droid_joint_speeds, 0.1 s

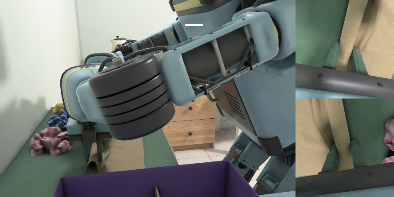R joints 91 26 -84 100 70 -80 -18, 460 -54 799, 0 16 -99, 100 1 0, 25. L joints 99 27 -94 101 75 -72 -14, 461 57 800, 1 -17 -98, -100 -1 0, 23. Torso joints 416. Base. Camera 371 716 1153, -10 -95 -28, -99 11 -4

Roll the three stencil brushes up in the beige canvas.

[0.02, 0.03, 0.01, 0.12, -0.07, -0.02, 0.10, 0.80, 0.03, 0.02, 0.01, 0.08, -0.06, -0.01, 0.05, 0.82, 0.000, 0.000, 0.000, 0.00]
